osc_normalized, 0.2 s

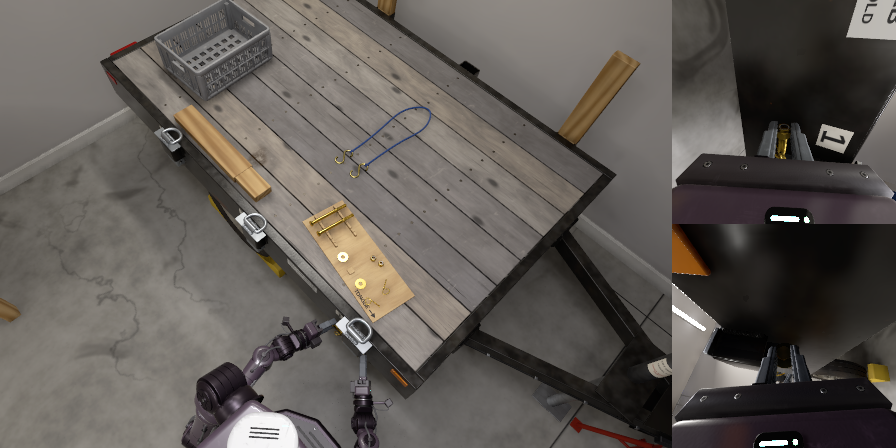R 475 83 633, 68 71 16, 24 -1 -97, 18. L 475 245 637, 92 -17 -34, 35 0 94, 18. Base. Camera 116 -71 2246, 35 33 -88, 73 -68 4

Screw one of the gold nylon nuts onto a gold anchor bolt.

[0.002, 0.002, 0.008, 0.000, 0.324, 0.004, 0.99, 0.000, -0.003, -0.008, 0.007, -0.455, -0.008, 1.00, 0.000, 0.000, 0.000]
